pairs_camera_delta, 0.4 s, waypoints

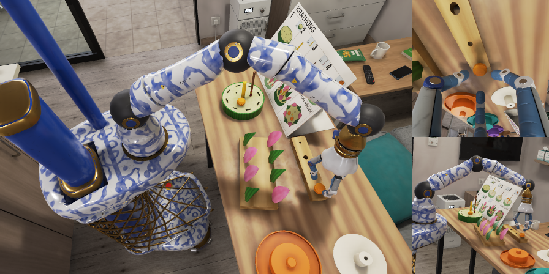R 354 135 736, 0 68 73, 72 50 -48, 47, tips 0 -32 146, 27 16 147, -27 16 147. Base. Camera 795, -4 -54 -84

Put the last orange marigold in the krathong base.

position x=+2 y=+23 z=+35 thumb thumb_x=+0 thumb_y=+0 thumb_z=+0 index index_x=+0 index_y=-1 index_z=+0 middle middle_x=+0 middle_y=+0 middle_z=+0 | base forward=+0 left=+0 turn_left=+0.0
